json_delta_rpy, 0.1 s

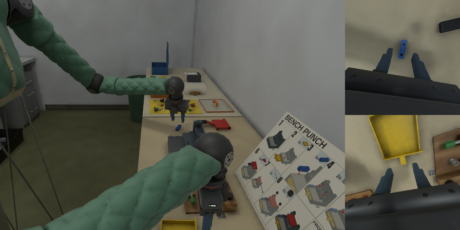R 784 -202 861, 0 0 -100, -3 100 0, 45. L 706 444 844, 10 31 -95, 95 -32 0, 44. Base. Camera 700 -637 1349, -2 91 -41, 100 4 3

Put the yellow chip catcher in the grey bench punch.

{"right": {"position": {"x": 0.5, "y": 0.4, "z": -6.7}}}
